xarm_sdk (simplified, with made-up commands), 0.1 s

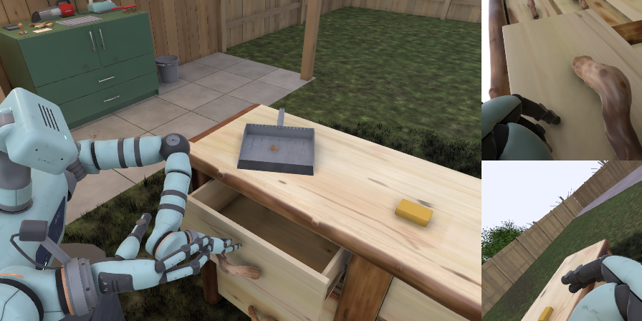R 492 -258 1207, 51 86 -6, 85 -52 -5, 81, tips 13 -10 103, 18 89 104, 3 90 105. L 565 84 792, 36 74 -57, -92 39 -8, 61, tips 13 11 103, 16 -90 104, 5 -36 62. Camera 553 -593 1556, 8 82 -57, 100 -10 0
right.set_servo_cartesian([492.1, -258.2, 1206.5, -138.4, -85.4, 17.3])
right.set_gripper_position(850)
right.move_thumb(12.6, -10.3, 103.3)
right.move_index(17.8, 89.0, 104.3)
right.move_middle(3.4, 89.6, 105.3)
left.set_servo_cartesian([564.8, 84.3, 791.8, -172.5, 54.9, -106.8])
left.set_gripper_position(644)
left.move_thumb(12.6, 10.6, 103.1)
left.move_index(15.8, -89.7, 103.7)
left.move_middle(5.3, -36.5, 62.4)

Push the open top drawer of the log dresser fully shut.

right.set_servo_cartesian([492.8, -257.3, 1206.3, -139.9, -85.4, 18.8])
left.set_servo_cartesian([601.3, 118.9, 790.3, -167.1, 61.0, -96.8])
left.set_gripper_position(638)
left.move_thumb(12.6, 10.6, 102.8)
left.move_index(8.9, -88.2, 102.9)
left.move_middle(5.3, -37.0, 61.9)
